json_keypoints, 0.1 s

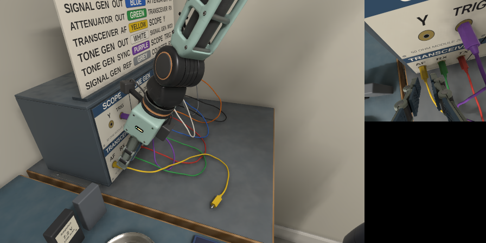R 606 237 89, 50 15 -85, 31 -95 1, 23. Camera 235 477 440, 54 -67 -51, -79 -62 -3
{"arm": {"points": [546.3, 218.7, 191.7, 599.6, 257.1, 89.0, 612.8, 216.7, 89.5]}}

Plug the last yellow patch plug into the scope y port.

{"arm": {"points": [506.6, 205.5, 226.7, 559.2, 244.9, 124.0, 573.1, 204.8, 124.5]}}
